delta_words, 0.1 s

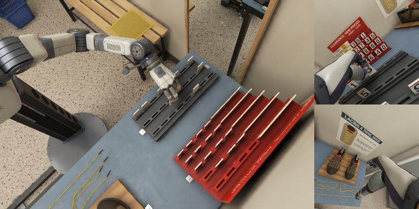R -479 483 -63, 0 100 0, 56 0 -83, 96, tips 15 -12 123, 21 106 124, 4 106 125, -13 107 122, -28 104 102. L -64 883 381, 25 91 -34, -54 42 73, 0, tips 19 -60 115, 23 -74 128, 3 -68 129, -9 -33 67, -20 -33 62. Base. Camera 990, -12 92 36, 99 13 0

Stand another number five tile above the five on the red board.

R near 1 L right 16 up 25 near 44 open 1t500496497i500503500m500502499r500500500l501499500 B500500500
